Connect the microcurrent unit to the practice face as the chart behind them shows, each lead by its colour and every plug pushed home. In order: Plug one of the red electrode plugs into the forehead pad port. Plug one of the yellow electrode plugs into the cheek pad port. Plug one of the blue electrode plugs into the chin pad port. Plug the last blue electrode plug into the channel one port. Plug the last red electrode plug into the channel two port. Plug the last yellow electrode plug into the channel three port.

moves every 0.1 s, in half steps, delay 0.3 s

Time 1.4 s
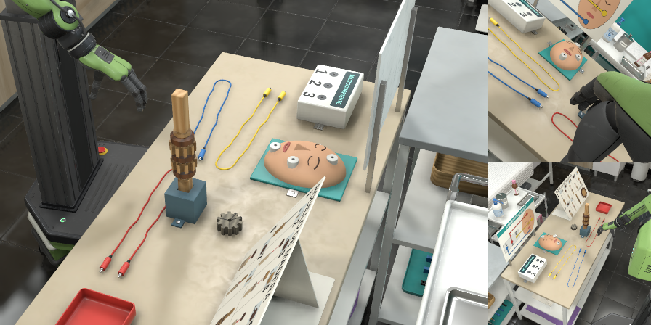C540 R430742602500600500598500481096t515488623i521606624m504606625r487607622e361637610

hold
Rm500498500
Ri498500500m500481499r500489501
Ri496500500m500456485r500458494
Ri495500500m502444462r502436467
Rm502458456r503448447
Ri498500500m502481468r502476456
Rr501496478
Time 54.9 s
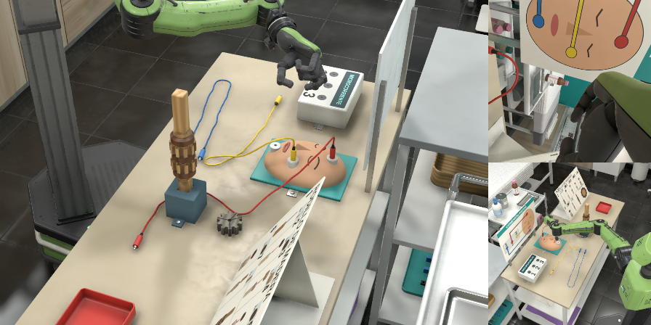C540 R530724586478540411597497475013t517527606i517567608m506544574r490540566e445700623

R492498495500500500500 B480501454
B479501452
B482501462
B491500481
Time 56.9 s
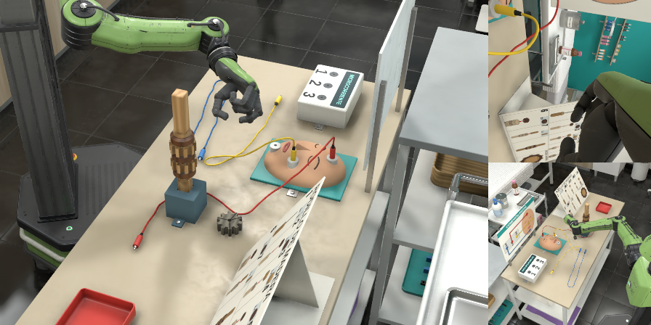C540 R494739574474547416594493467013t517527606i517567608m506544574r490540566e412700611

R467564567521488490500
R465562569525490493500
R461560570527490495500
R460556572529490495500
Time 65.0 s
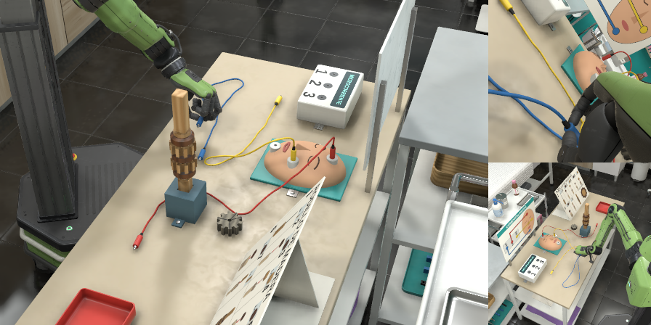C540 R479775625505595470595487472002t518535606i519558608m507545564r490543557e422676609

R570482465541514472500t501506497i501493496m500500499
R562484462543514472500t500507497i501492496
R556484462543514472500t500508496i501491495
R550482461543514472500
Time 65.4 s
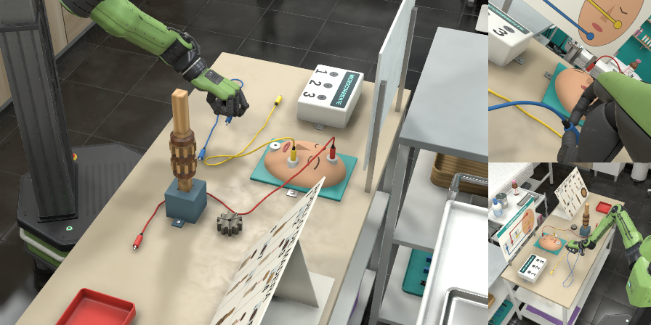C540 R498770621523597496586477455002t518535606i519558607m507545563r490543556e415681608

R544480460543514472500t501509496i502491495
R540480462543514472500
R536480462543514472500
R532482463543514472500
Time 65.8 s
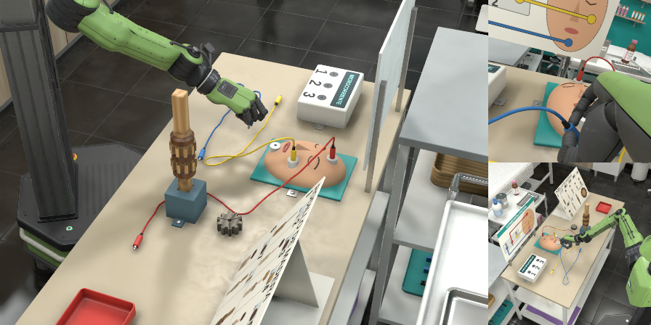C540 R510766614542588523576479439002t518535606i518558607m507545563r490543556e409691608

R526488462543514474500
R522494464541514474500
R517502472537514478500t501507497i501492496r500501500
R512512479528512483500t501506498i501493496
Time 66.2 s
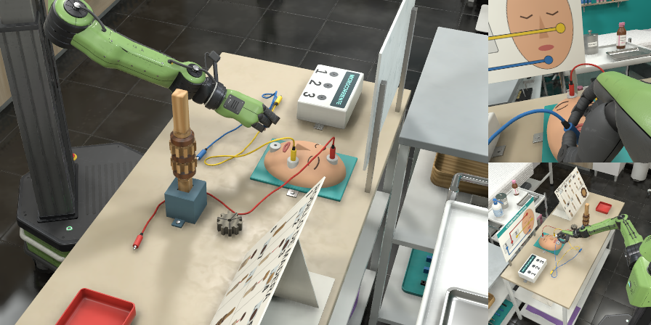C540 R518761607560567543566488426001t518535606i519558608m507545563r490543556e407703611

R507522487517510488500t500503499i500495497
R505526494511508493500
R502522500504506496500t500504498i501496498m500500501
R500516502500504500500r500499501
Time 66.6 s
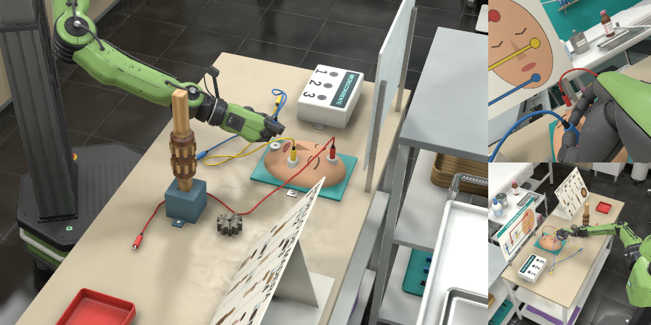C540 R522761601573545551558498419001t518535606i519558608m507545563r490543556e408714616

R500508500
R500502500500502500500
hold
hold
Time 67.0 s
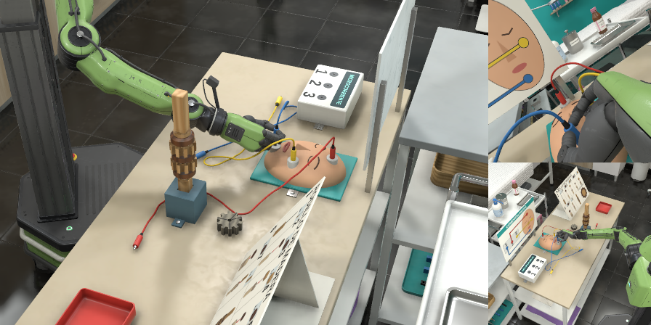C540 R522765601576542550555500417002t518535606i519558608m507545563r490543556e408718619

R500502502502498496500
R500502502505494492500
R498502502505494492500
R500502502503496494500
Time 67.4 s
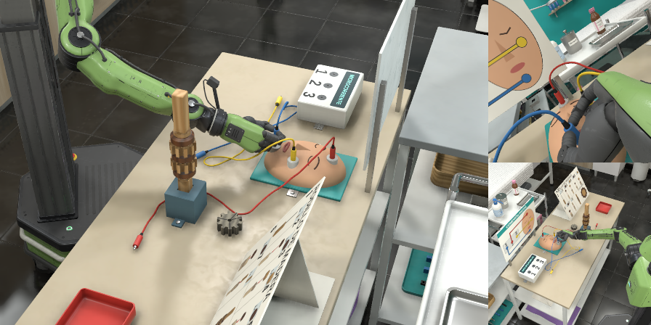C540 R522765601576542550555500416002t518535606i519558608m507545564r490543557e409719619

hold
hold
R498502500
R498506500
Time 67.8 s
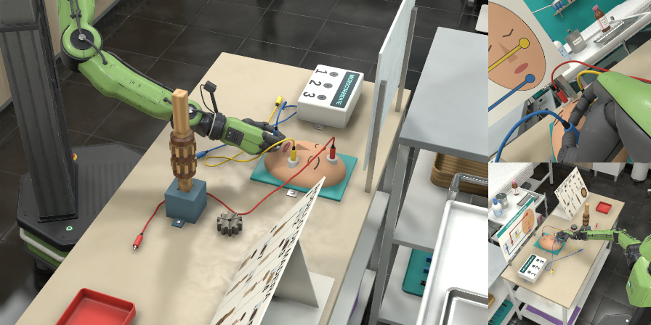C540 R522766602576537554558499418002t518535606i519558608m507545564r490543557e409721621

R500508500500502500500
R502508500
R500506500
R500504500
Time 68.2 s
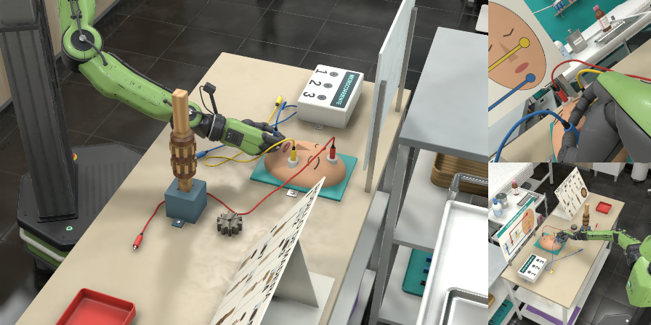C540 R522767602576537553558499418002t518535606i519558608m507545564r490543557e410722621

R500504500500502500500
hold
Rt500505498
R500502502t500506497i501494497r500500499
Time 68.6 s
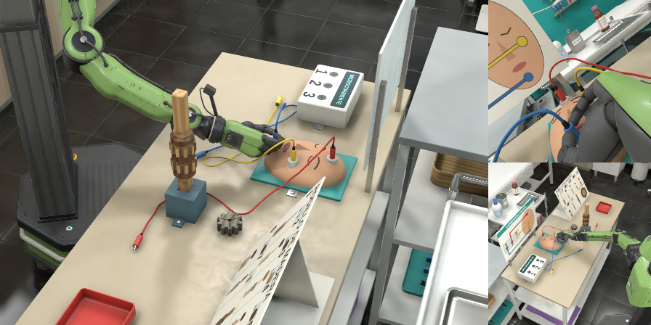C540 R522768601577537553557499418002t518535606i519558608m507545564r490543557e410723622

Rt500507497m500500499
Ri501493496
Rt500508496i501492496r500501500
Rt501509495i502491495
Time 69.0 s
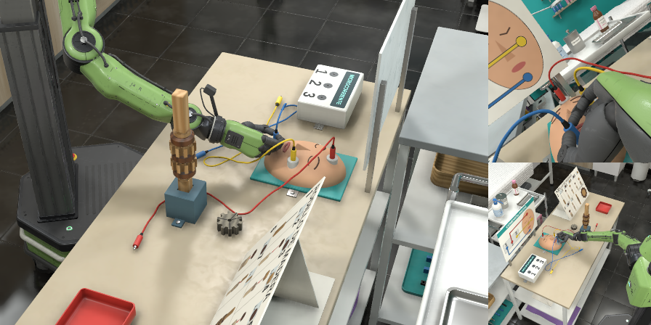C540 R522768601577537552556499417002t518535606i519558608m507545564r490543557e410723622

R500504500t501512494i502489494
R498506500t502518489i503483489m500500501
R498508500i503483489
R498510500t502520488i504481488
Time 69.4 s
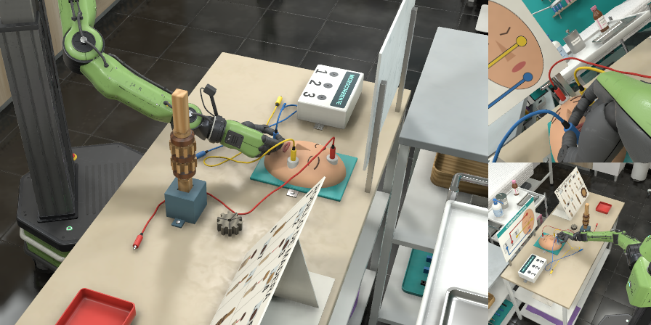C540 R522768601577537552556499417001t518535606i519558608m507545563r490543556e410723622

R498512500
R498516500500502500500m500500499
R498518500i504481487
R496520498502502502500
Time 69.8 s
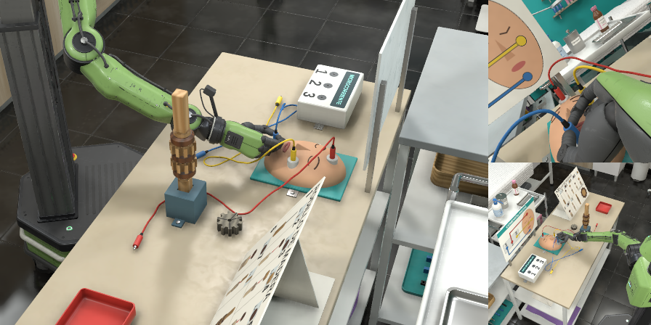C540 R522769602577536552556499417001t518536606i519558608m507545563r490543556e410724623

R496522498502504502500
R496522498
R494524497
R496518498
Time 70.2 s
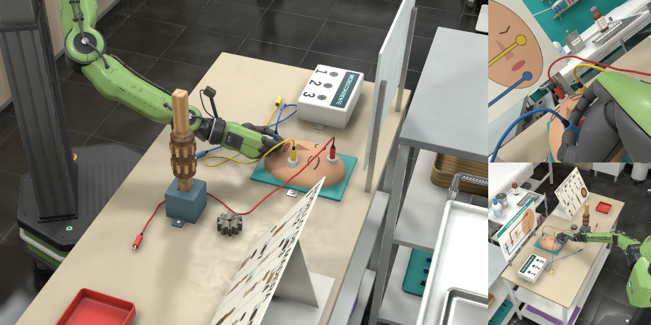C540 R522769602578536552556498417000t519537605i518558608m507545563r490543556e411724623

R496520498
hold
R494520497
hold
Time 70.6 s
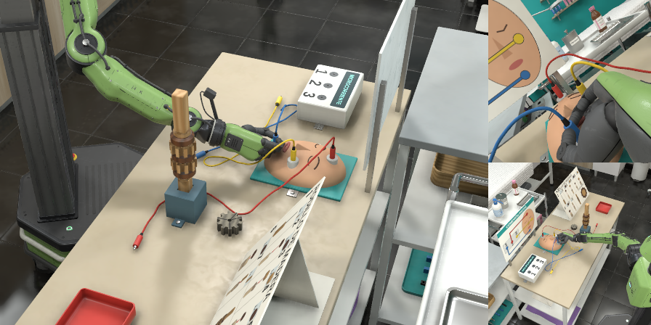C540 R522771602578536551555498417000t519537605i518558608m507545563r490543556e411725624

hold
R496514498
R498510498
R498504498
R498500498502500502500
R498498498
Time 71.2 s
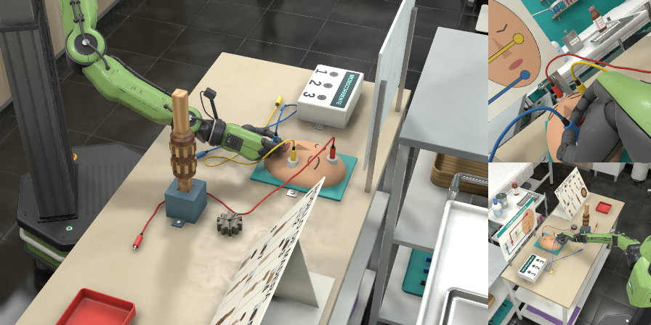C540 R522771602578536551555499417000t519537605i518558608m507545563r490543556e411725624

R498496498500498500500
hold
hold
Rt502519488
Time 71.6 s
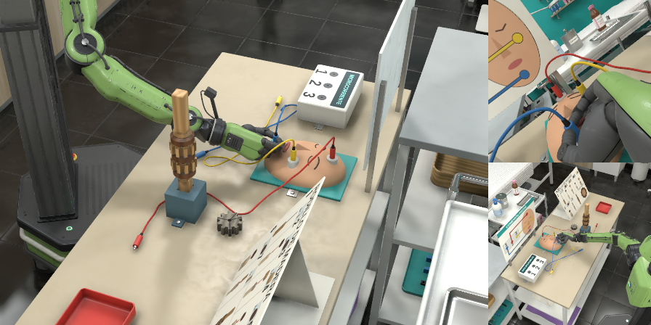C540 R522770602577537552556499417000t518537606i518558608m507545563r490543556e410725623

Rt501513493i503486491m500499503r500499502
Rt500501498i501498497m500499506r500497506
Rt499492502i499507499m500499510r500499507
Rt499491501i499508500m500500509r500499506
Rt499491501i499509500r500499505
Rt499496500i499504501
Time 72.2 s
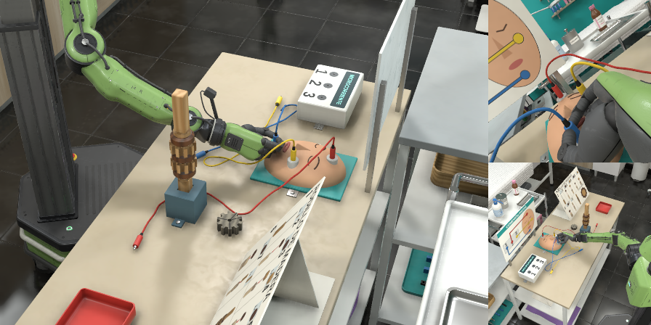C540 R522770601577536552556499417001t518536606i519559608m507544567r490541560e410724623

Rt500499500i500501500
Ri500499500
R494494495
R489486493502496502500i500499500
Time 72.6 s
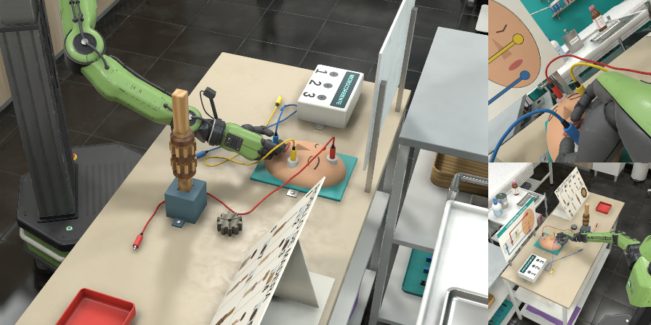C540 R522770601577537552556499417014t517527607i517567608m507544574r490540566e410724623

R483474488502494504500
R481460486503490506500
R481438488505484507500
R485426490507478507500
R491432493508480505500
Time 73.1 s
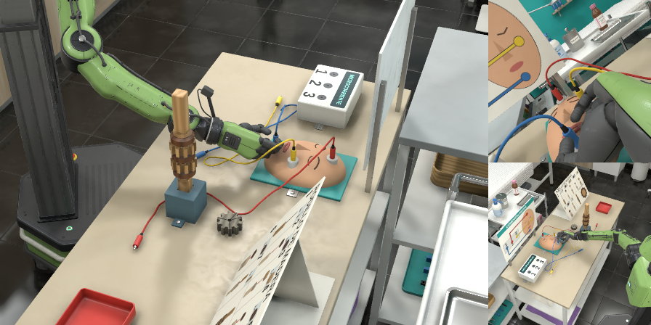C540 R519766599575538555558501419013t518527607i517566608m507544574r490540566e408717618

R496450498506484503500
R498474500
hold
R500498500
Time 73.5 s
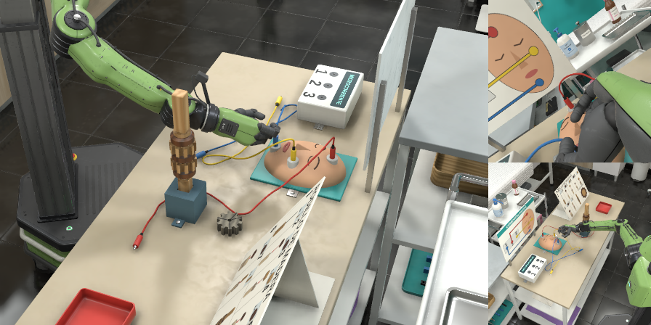C540 R516752598565538566569508428013t518527607i517566608m507544574r490540566e408702611

R500498500500500498500
hold
hold
R499508494491502505500
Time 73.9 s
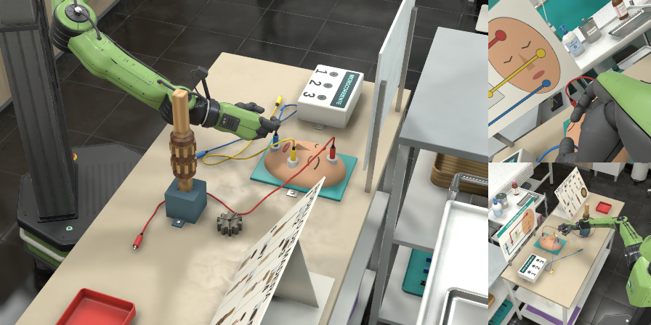C540 R516750598563537568571509430013t518527607i517566608m507544574r490540566e409702611

R495516485481506510500
R494524477468510517500
R493530473460512520500
R489536473453514523500
